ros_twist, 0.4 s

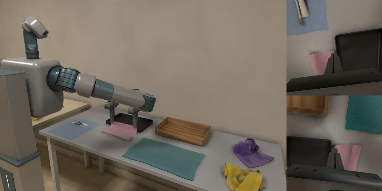R 616 -303 858, 1 0 -100, -100 7 -1, 2. L 622 -80 857, 0 1 -100, 100 -1 0, 2. Base. Camera -642 -1046 1532, 85 45 -28, 47 -88 1

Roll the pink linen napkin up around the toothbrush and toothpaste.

right_twist: {linear: {x: -0.016, y: 0.001, z: -0.058}, angular: {x: 0.00, y: 0.00, z: 0.00}}
right_gripper: {position: 0.000}
left_twist: {linear: {x: -0.020, y: 0.002, z: -0.055}, angular: {x: 0.00, y: 0.00, z: 0.00}}
left_gripper: {position: 0.000}
cmd_vel: {linear: {x: 0.000, y: 0.000}, angular: {z: 0.000}}
